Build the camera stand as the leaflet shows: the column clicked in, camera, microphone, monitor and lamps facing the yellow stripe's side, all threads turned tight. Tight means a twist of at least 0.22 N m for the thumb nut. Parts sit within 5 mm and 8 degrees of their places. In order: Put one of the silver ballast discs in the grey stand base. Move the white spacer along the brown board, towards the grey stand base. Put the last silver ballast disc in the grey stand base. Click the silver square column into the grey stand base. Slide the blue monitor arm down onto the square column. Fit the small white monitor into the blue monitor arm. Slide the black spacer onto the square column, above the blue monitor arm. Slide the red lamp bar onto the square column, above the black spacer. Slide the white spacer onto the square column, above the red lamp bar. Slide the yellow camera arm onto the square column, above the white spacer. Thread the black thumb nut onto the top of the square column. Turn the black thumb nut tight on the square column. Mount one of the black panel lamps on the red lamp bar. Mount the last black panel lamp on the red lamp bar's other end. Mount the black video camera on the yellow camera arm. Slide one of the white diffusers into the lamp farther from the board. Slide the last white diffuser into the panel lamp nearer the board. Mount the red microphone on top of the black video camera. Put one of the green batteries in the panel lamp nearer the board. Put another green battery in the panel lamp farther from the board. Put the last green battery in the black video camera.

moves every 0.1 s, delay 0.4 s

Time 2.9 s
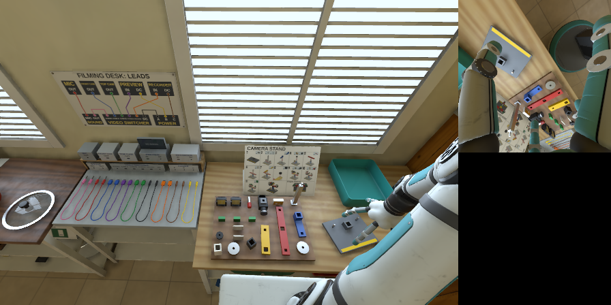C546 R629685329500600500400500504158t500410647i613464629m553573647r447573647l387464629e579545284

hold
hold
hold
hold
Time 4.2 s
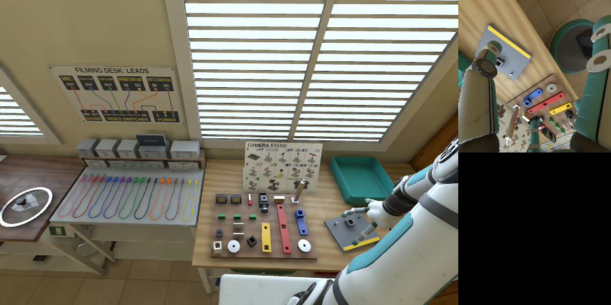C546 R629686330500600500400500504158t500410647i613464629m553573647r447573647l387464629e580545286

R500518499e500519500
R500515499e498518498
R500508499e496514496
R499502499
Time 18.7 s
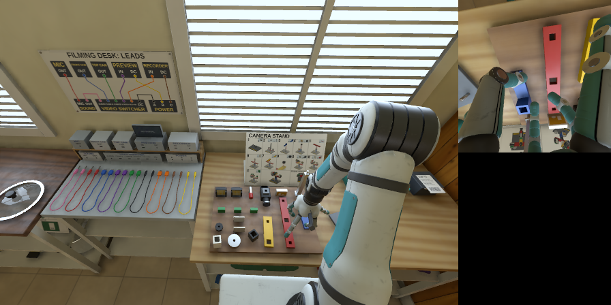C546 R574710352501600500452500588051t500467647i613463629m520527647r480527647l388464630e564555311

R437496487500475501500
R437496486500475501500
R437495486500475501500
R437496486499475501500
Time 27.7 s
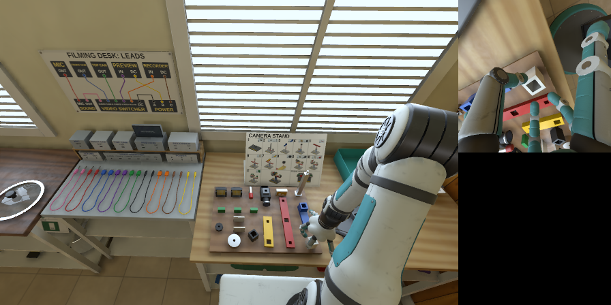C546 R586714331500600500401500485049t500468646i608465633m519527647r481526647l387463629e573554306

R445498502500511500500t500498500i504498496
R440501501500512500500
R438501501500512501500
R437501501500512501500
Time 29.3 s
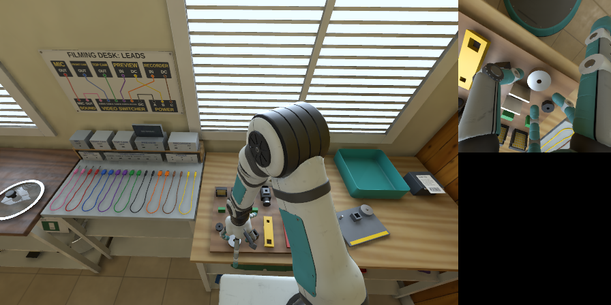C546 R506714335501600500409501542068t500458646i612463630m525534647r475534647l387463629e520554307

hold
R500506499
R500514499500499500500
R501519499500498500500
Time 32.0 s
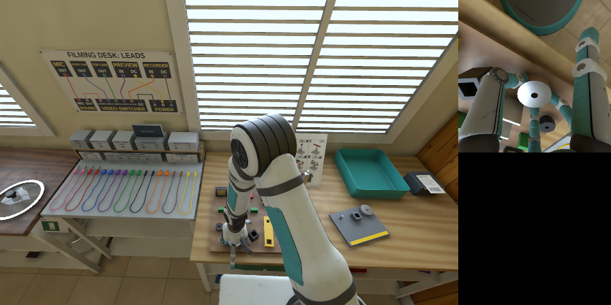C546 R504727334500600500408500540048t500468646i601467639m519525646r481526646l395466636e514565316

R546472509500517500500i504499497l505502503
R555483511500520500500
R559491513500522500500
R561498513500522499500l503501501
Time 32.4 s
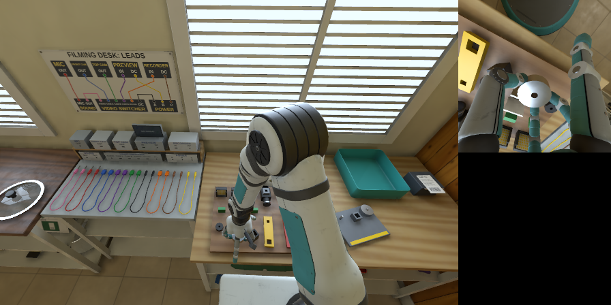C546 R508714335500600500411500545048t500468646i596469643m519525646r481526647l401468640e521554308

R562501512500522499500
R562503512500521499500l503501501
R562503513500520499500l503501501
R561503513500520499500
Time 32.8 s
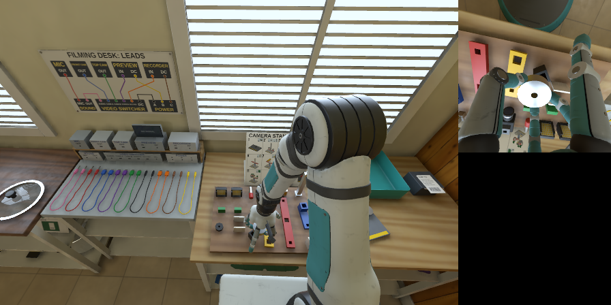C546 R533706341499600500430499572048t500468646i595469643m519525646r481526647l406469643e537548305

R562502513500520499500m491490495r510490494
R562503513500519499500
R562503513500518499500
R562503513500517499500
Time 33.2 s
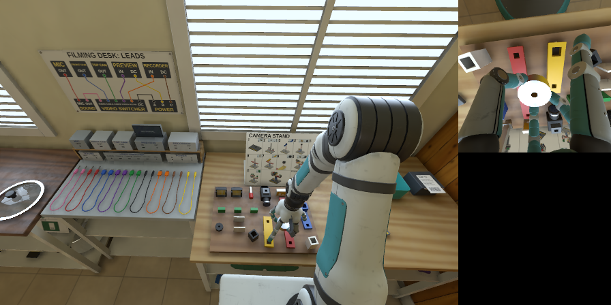C546 R560708347499600500456500590047t500468646i595469643m519525646r480525646l410471644e552551308

R561503513501517499500
R561503513501515499500
R561502513500514499500
R560503513500512499500
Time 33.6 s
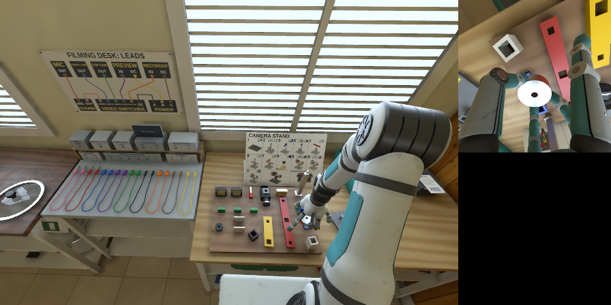C546 R587710353499600500483500599047t500468646i595469643m519525646r481525646l411471645e567555310

R557504512500511499500
R547507509500510499500m490491495r510491495
R535509507500507499500
R519512504500504499500
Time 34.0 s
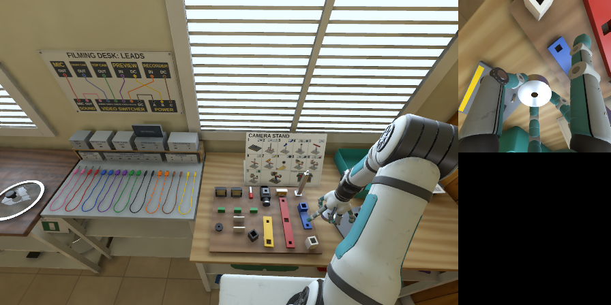C546 R613712358499600500506500600047t500468646i595469643m519525646r481525646l411471645e581563311

R507513501
R500508499
R499501500
hold
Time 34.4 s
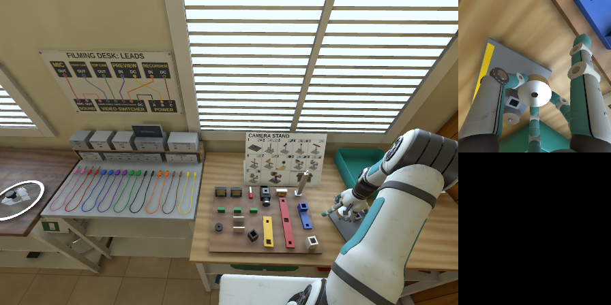C546 R632716362500600500518501598047t500468646i595469643m519525646r481525646l411471645e591573313

hold
hold
hold
R499497499
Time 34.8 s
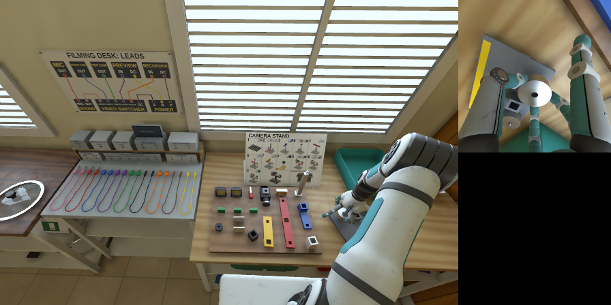C546 R633720363500600500519500598047t500468646i595469643m519525646r481525646l411471645e593576314

Rr511491494
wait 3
R499497498
R499498498
R499500498
R500502499m489491495
R500502499
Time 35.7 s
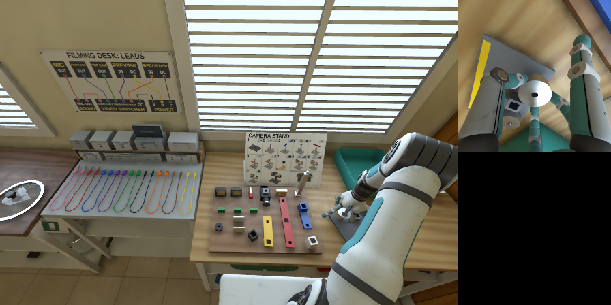C546 R633720363500600500519500598047t500469646i595469643m519525646r481526646l411471645e593576314

R499503499
R499503499
R500503500
R500503500
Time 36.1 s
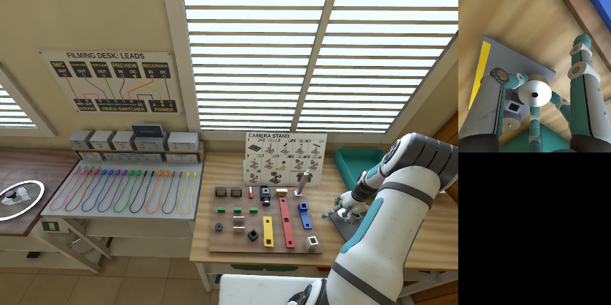C546 R633720362500600500519500598047t500469646i595469643m519525646r481526646l411471645e593577314

R499503499
R499503499
R499503499
R499503499m488491494r511491494
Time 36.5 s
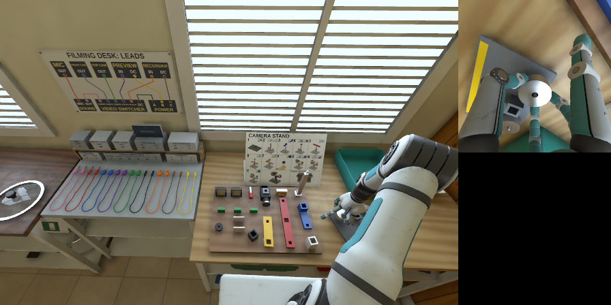C546 R633723362500600500519500598047t500469646i595469643m519525647r481526646l411471645e594578315

R499503499
R500503499
R500503499
R499503499
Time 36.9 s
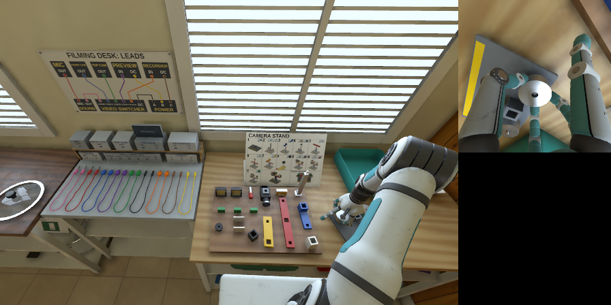C546 R633725362500600500519500598047t500469646i595469643m519525647r481526646l411471645e595580316

R499502499
hold
hold
R499501499t500507497i503499498m493495497r507495497
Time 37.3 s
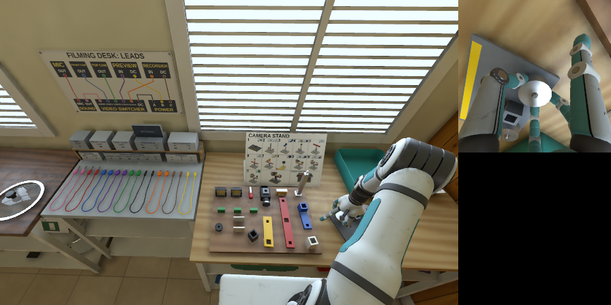C546 R633728362500600500519500598047t500469646i595469643m519525647r481526646l411471645e595582316

R499500499t500501500i501500500m499499500r501499500
Rt500499500m500501500r500501500
Rm500501500r500501500
Rt500499500m500501500r500501500
R500498499i499500500m501501500r500501500
R500491499t500495500i503499498m503504500r498504500l496499498
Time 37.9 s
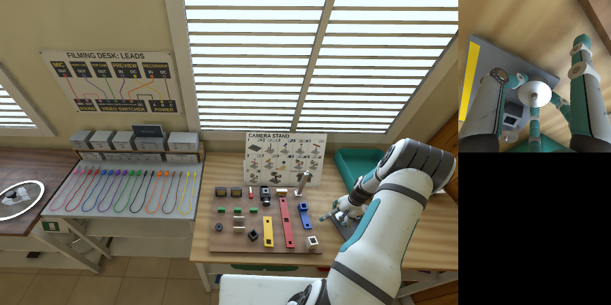C546 R633728362500600500519500598048t500468646i595470643m519526646r481526646l411471645e595582317

R500484499t500492500i510496493m505506500r496506500l488496493
R499480499t500494500i512496492m504505500r496505500l487496492
R499480499m502503500l484495490
R499487500t500499500i505498496r499501500l488496491
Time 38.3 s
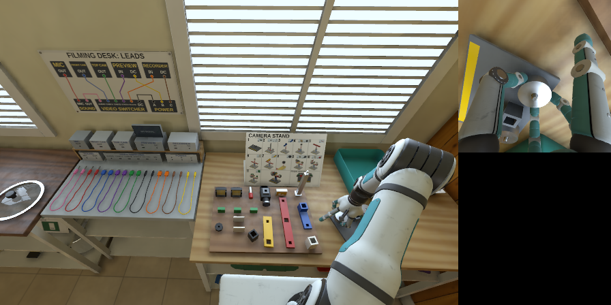C546 R633728362500600500519500598052t500467646i595470643m520527647r480528647l411471645e595582317

Ri504499497l490497493
Ri504499497
Ri504499496l497499497
R499498499t500501500i505498495m498498500r501499500l499499499
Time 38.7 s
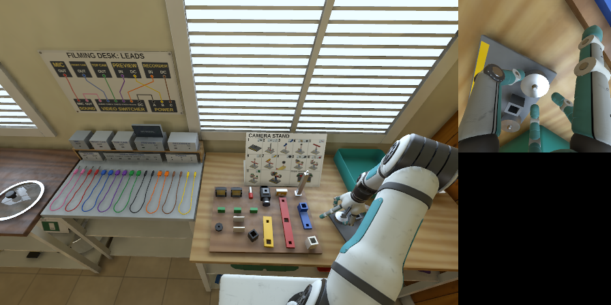C546 R633721362500600500519500598065t500460646i605466636m524532647r476533647l398467637e594577315

R495492505t500505500m496496500r503496500
R490485512500499500500t500508500m495493500r505493500
R484477520500497499500t500510500m494491500r506491500
R479470527501496500500t500511500m496494500r507491500
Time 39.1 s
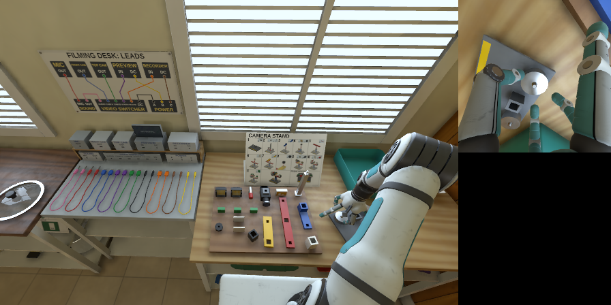C546 R633720363500600500519500598066t500459646i608465633m524533647r476533647l388464630e593576314

R474464532501496500500t500504500m497495500r503496500
R472461535500496500500t500504500m497496500r503496500
R471460535500496500500t500506497i499500501m495494497r504495497l501501501
R471460535500496501500t500501500i501500500m499499500r501499500l500500499
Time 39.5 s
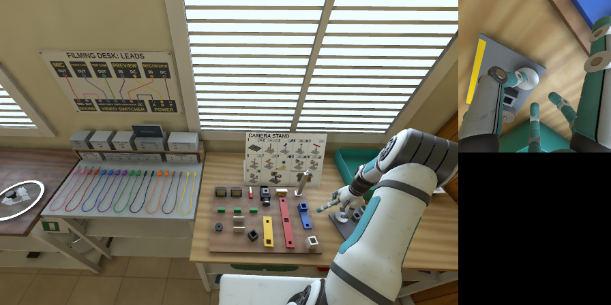C546 R629714368501600500517500599051t500467646i612464630m520527647r480528647l387463629e589573315

R470460533500497501500t500503499i500500501m498497499r502497499l500501500
R468460530500497500500t500509496i496501503m494492496r505492496l504501503
R466463522500496500500t500499500i499500500m500499500r499500500l499500499
R465467514500496501500t500497502i502500498m502503501r498502501
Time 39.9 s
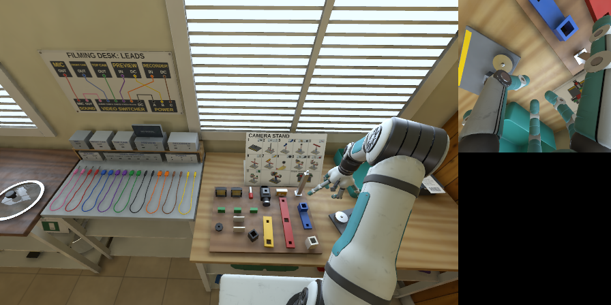C546 R617698383501600500511500599036t500474646i612463629m515521647r485521646l388463630e579567316

R466475504500497501500r497505503
R469483496
R477495494500498500500
R487504496
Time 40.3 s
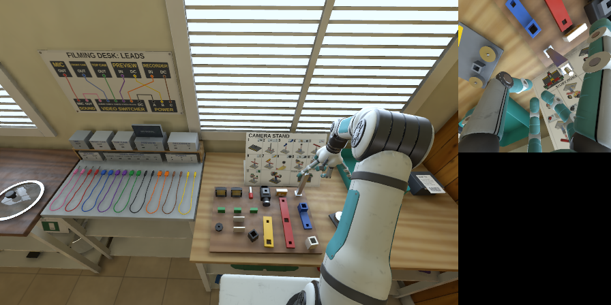C546 R603681396501600500506500600023t500480643i610464632m511515644r488516644l390464631e570562316

R495505499
R499502499500500501500
hold
hold
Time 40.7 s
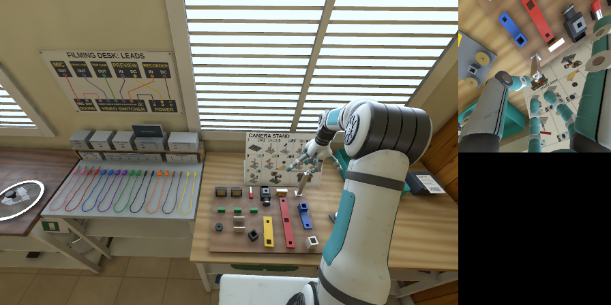C546 R590673397501600500502500600035t500475646i613464629m515521646r485521647l388464629e564557314

hold
hold
hold
R501499499
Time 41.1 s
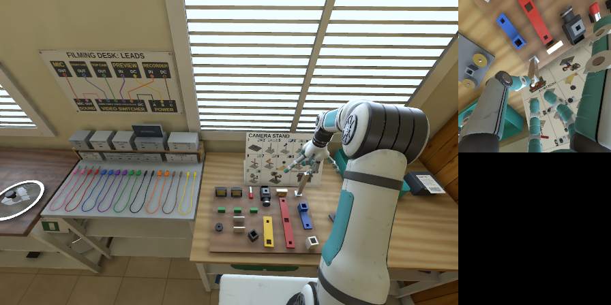C546 R589675396500600500502500600035t500475646i613464629m515521646r485521647l387464629e563557314

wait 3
R500508498
R500519498
R501528499
R501533499
R501534498
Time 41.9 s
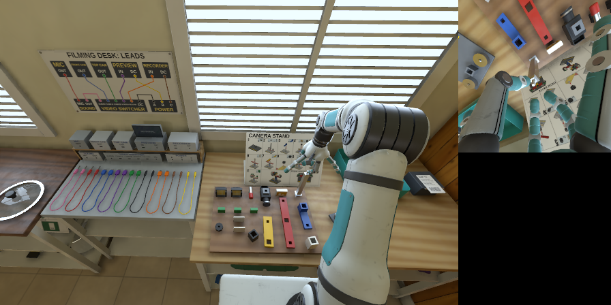C546 R589675396500600500502500600035t500475646i613464629m515521646r485521647l387464629e564557314

R500532498
R500525498
R500516499
R500507499
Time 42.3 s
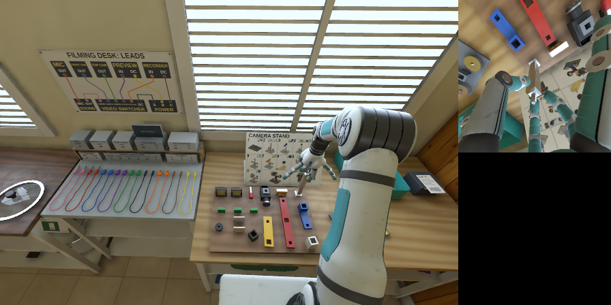C546 R589689396500600500501500600035t500475646i613464629m515521646r485521647l387464629e565562318

hold
hold
hold
Rt500503500m499498500r502497500
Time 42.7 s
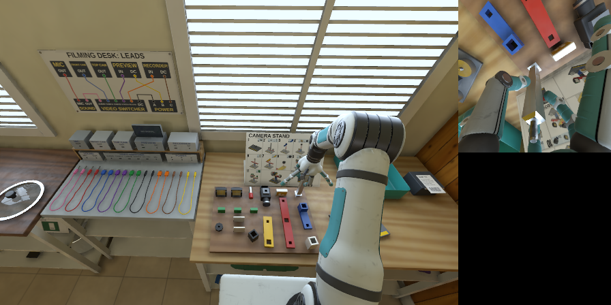C546 R589699396500600500502500600035t500475646i613464629m515521646r485521647l387464629e566568322

Rt500507500m496495500r504494500
Rt500510500m494492500r506492500
Rt500510500m493491500r506491500
Rt500504498i499500501m498497498r503496498l500500501
Rt500514491i497501503m493490493r508489492l502500502
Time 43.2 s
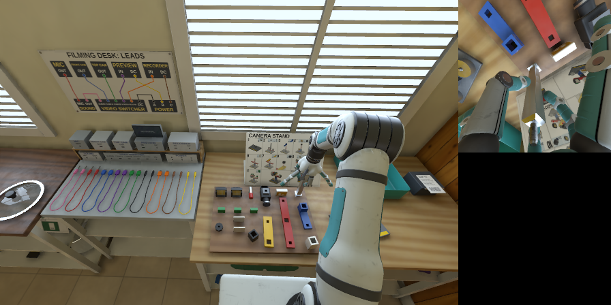C546 R589699396500600500502500600033t500476647i613464629m515520646r486520647l387464629e566568323

Rt500525481i494501505m488483485r513481483l505501504
Rt500529478i494501505m486480483r515478481l506502505
R500494499t500527480i494502505m487480485r513478483l506502505
R500485499t500527480i494502505l506502505
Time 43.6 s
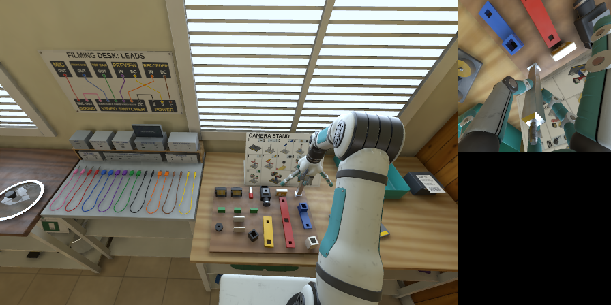C546 R589699396500600500502500600020t500482647i613464629m511515647r490515648l387463629e566568323

R502478498i494502505l506502505
R506474496500499500500i494502504r512477483l506502504
R515477492500498500500i494502504m489479485l506502504
R527485486500497500500i494502504l506502504
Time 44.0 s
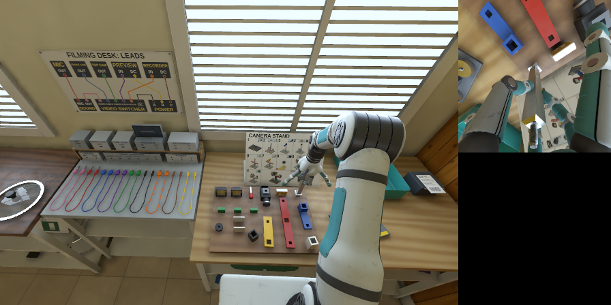C546 R589697396500600500502500600016t500484645i606465635m508514645r492514645l393465634e566568322

R539491479500495500500i493502504l507502504
R548492474500494500500i494502504l507502504
R553492473500494500500r511477483l506502503
R554492472500494500500i497501502l505502503
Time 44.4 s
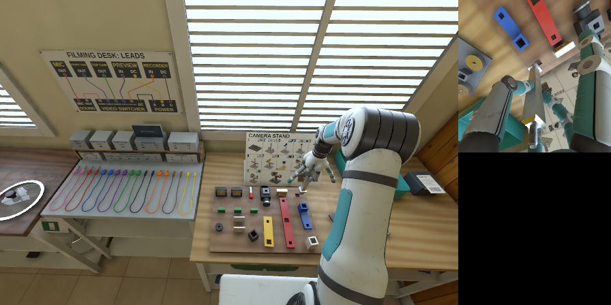C546 R594688393500600500499500600016t500484645i599468640m509514645r492514645l401468639e567563318

R553492472500494500500i499500500
R553492472500493499500
R552493472500493499500
R550493473499494500500i498501501m490479485r511476483
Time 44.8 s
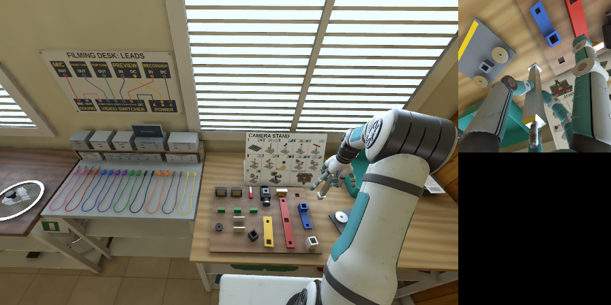C546 R615685383500600500490500600016t500484645i593470644m509514645r492514645l408470644e575560312

R544496476499494500500
R534501481500495499500
R521507488
R509513494500499499500
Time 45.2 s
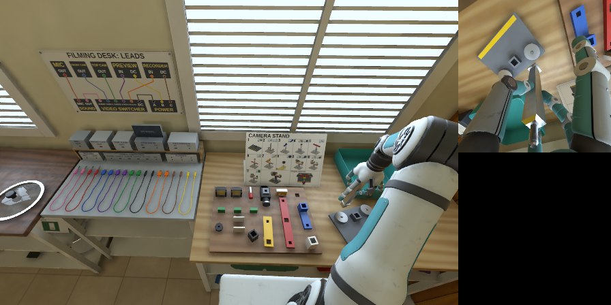C546 R638683371500600501480499598016t500484645i592470644m509514645r492514645l411471645e585560306

R501512498
R499505499i499500500m491478485r510476483
hold
hold
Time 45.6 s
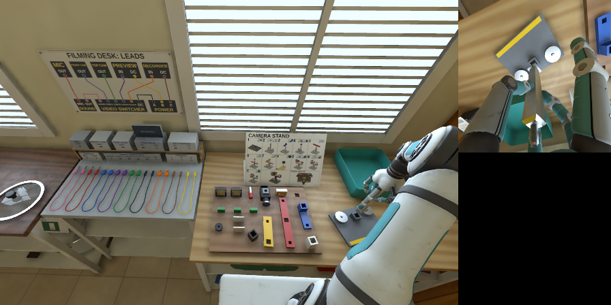C546 R651685364500600500475500597016t500484645i590471645m509514645r492514645l411471645e592564304

hold
hold
Rr509475484
R498498499
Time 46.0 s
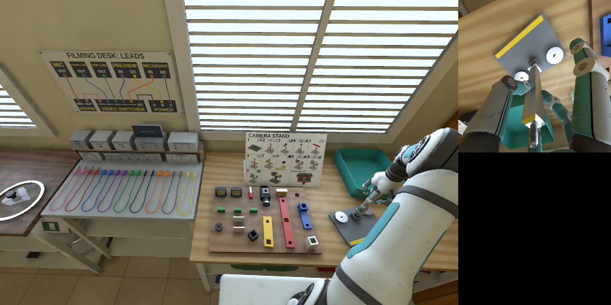C546 R651688364500600500474500597016t500484645i589471645m509513645r492514645l411471645e593565304

hold
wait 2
Rm492478486r509475483
R499499500500500499500
R499501500
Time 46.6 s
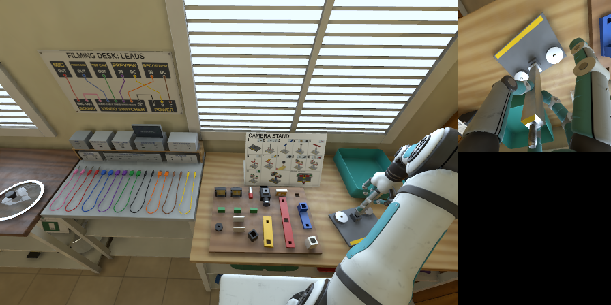C546 R651688364500600500474500597016t500484645i589471645m509513645r491513646l411471645e593565304

R499502499500500499500
R499502499
R499502499
R499503499
R499504499
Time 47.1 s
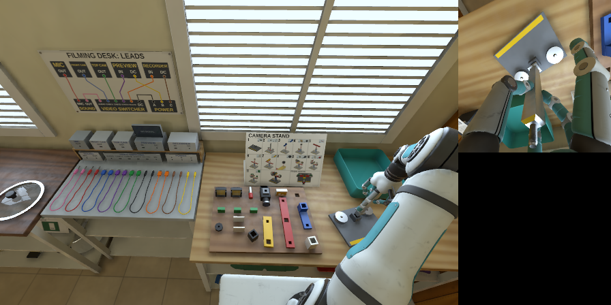C546 R651688364501600500474500597016t500484645i589471645m509513645r491513646l411471645e593565305

R499504499
R499503499
R499503499m493478487r508475483
R499504499
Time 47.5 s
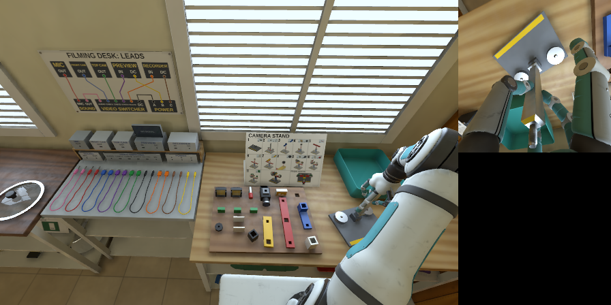C546 R651690364501600500474500597016t500484645i589471645m509513645r491513646l411471645e593566305

R500504499
R500503499
R499503499
R499504499
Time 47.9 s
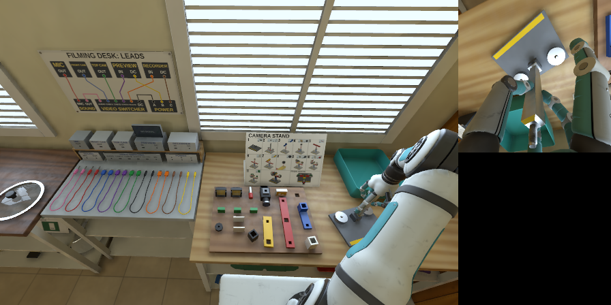C546 R651692364501600500474500597016t500484645i589471645m509513645r491513646l411471645e594567306

R499504499
R499503499
R499503499m494478486r507475483
hold
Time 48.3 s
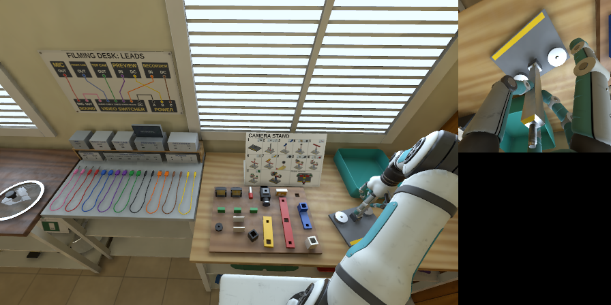C546 R651695364501600500474500597016t500484645i589471645m509513645r491513646l411471645e594569306

R499498499
hold
hold
hold
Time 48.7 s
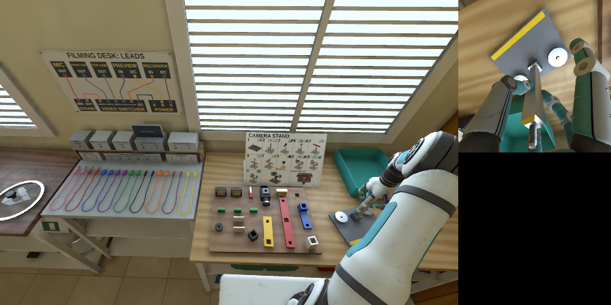C546 R651696364502600500474500597016t500484645i589471645m509513645r491513646l411471645e595569307

Rt500529479m495479487
hold
R499499499
R499501499
R499503499
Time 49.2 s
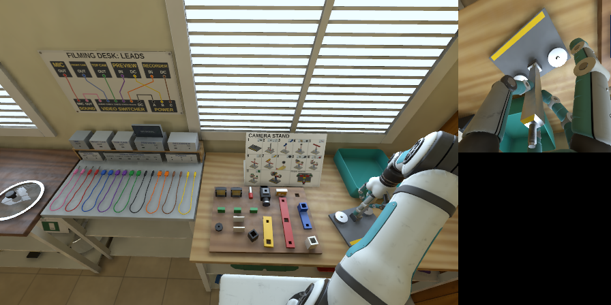C546 R651696364501600500474500597016t500484645i589471645m509513645r491513646l411471645e595569307

R499505499
R499507499m496479487r506475484
R499508498
R499509498
hold
Rt500528480m486481485r515479483
R499505499
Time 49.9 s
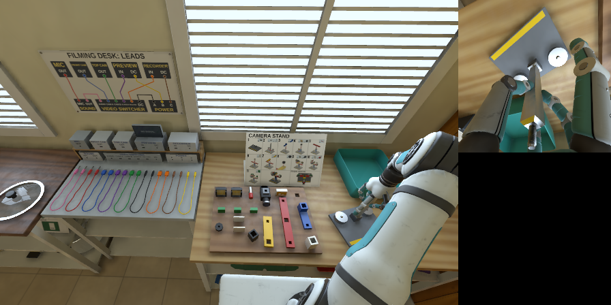C546 R651696365502600500474500597016t500484645i589471645m509513645r491513645l411471645e595570307

R499502499
R499499499
R499497499
R499496499
hold
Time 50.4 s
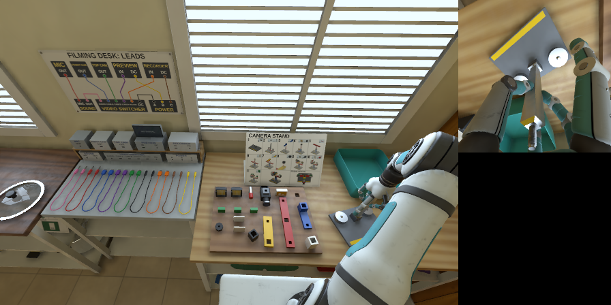C546 R651697364502600500474500597015t500484645i589471645m508513644r492513645l411471645e595570308

hold
Rt500516490m493488492r508487491
Rt500502499m499499499r501499499
Rt500499500m500501500r499500500
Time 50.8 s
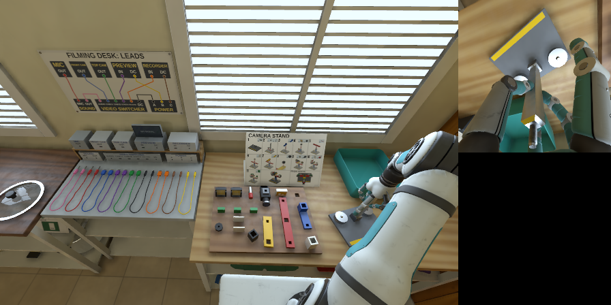C546 R651696364501600500474500597016t500484645i589471645m508514645r492514645l411471645e595569307

Rr499500500
Rt500500499m501500499r499500499
R499497499t500500499r499500499
R499491499t500497499m503503500r497503500
R499484499t500496499m503504500r497504500
R499476499m503503500r498503500
